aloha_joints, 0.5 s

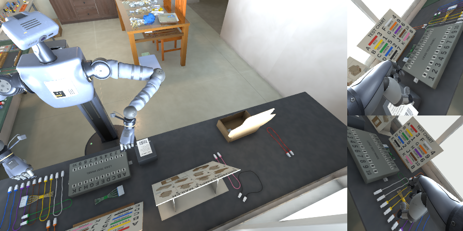R joints 34 77 -56 129 50 -44 29, 431 -250 137, 5 3 -100, 86 50 6, 19, tips 17 23 107, 17 71 108, 6 44 74, -10 40 66, -21 39 60. L joints 21 74 -41 130 50 -48 26, 430 250 137, 5 -2 -100, -87 50 -5, 19, tips 17 -23 107, 17 -71 107, 6 -43 74, -10 -40 66, -21 -39 59. Torso joints 729. Base. Camera 917 360 1012, -56 21 -80, 32 95 2
[0.369, 1.299, -0.711, 2.262, 0.880, -0.838, 0.449, 0.20, 0.017, -0.023, 0.107, 0.017, -0.071, 0.107, 0.006, -0.043, 0.074, -0.010, -0.040, 0.066, -0.021, -0.039, 0.059, 0.592, 1.348, -0.970, 2.258, 0.866, -0.770, 0.512, 0.20, 0.017, 0.023, 0.107, 0.017, 0.071, 0.108, 0.006, 0.044, 0.074, -0.010, 0.040, 0.066, -0.021, 0.039, 0.060, 0.729, 0.000, 0.000, 0.000]

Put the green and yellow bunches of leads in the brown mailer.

[0.571, 0.793, -0.794, 2.033, 0.583, -1.239, 0.640, 0.20, 0.016, -0.023, 0.107, 0.016, -0.071, 0.108, 0.006, -0.043, 0.075, -0.010, -0.040, 0.066, -0.021, -0.039, 0.060, 0.540, 1.283, -0.938, 2.065, 0.703, -0.801, 0.756, 0.20, 0.017, 0.022, 0.107, 0.017, 0.071, 0.108, 0.006, 0.044, 0.074, -0.010, 0.040, 0.065, -0.021, 0.039, 0.060, 0.729, 0.000, 0.000, 0.000]
